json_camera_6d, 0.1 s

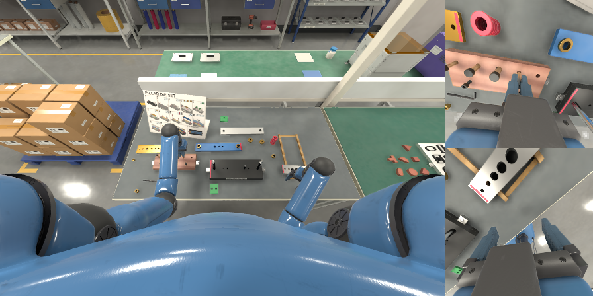R 382 183 759, 0 50 87, 82 50 -29, 94. L -240 35 876, 0 50 87, 100 0 0, 8. Base. Head 0 60. Camera 848, 0 -50 -87
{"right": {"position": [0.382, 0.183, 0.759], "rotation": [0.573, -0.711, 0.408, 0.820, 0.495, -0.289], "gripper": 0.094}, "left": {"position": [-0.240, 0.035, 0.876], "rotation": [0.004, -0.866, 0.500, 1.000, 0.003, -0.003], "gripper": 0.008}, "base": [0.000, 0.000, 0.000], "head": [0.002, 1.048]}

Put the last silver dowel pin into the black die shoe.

{"right": {"position": [0.383, 0.183, 0.759], "rotation": [0.573, -0.711, 0.408, 0.820, 0.495, -0.289], "gripper": 0.094}, "left": {"position": [-0.227, 0.024, 0.855], "rotation": [0.022, -0.866, 0.500, 1.000, 0.018, -0.012], "gripper": 0.000}, "base": [0.000, 0.000, 0.000], "head": [0.002, 1.048]}
